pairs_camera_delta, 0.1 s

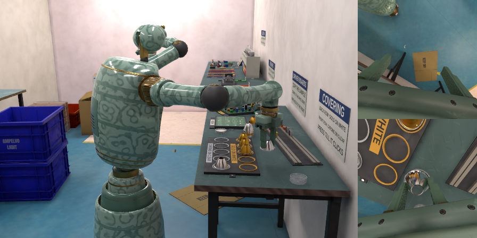R 356 99 1404, 2 97 24, 81 -16 57, 43. L -172 -288 2193, 2 97 26, -33 -24 91, 110. Base. Camera 564, -2 -97 -26

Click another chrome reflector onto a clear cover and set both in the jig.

R: position x=-25 y=-13 z=+50 rotation rx=+0.7 ry=-1.4 rz=-0.4 grip=-7 | L: position x=+0 y=+0 z=+0 | base forward=+0 left=+0 turn_left=+0.0
